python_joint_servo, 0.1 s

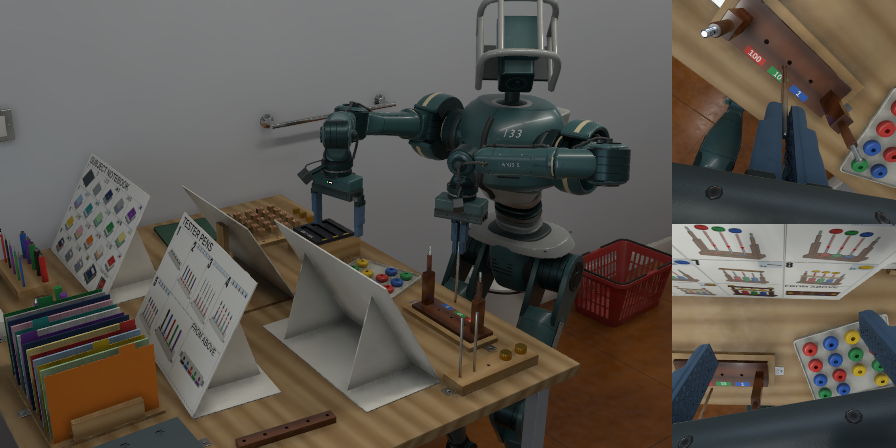R joints 102 10 -89 48 -83 101 -141, 592 -96 266, -1 0 -100, 0 -100 0, 110. L joints 110 34 -102 112 104 -84 -91, 402 103 203, 1 0 -100, 24 -97 0, 5. Torso joints 398. Base. Camera 1906 1060 994, -69 -61 -38, -66 75 -1
right.servo_j([1.783, 0.182, -1.550, 0.846, -1.447, 1.756, -2.464])
right.gripper.move(0.110)
left.servo_j([1.912, 0.595, -1.775, 1.947, 1.818, -1.461, -1.585])
left.gripper.move(0.005)
torso.move(0.398)
base.move(0.000, 0.000, 0.000)

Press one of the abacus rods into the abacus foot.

right.servo_j([1.781, 0.182, -1.551, 0.847, -1.448, 1.754, -2.463])
left.servo_j([1.873, 0.523, -1.784, 1.980, 1.791, -1.407, -1.485])
left.gripper.move(0.000)
torso.move(0.399)
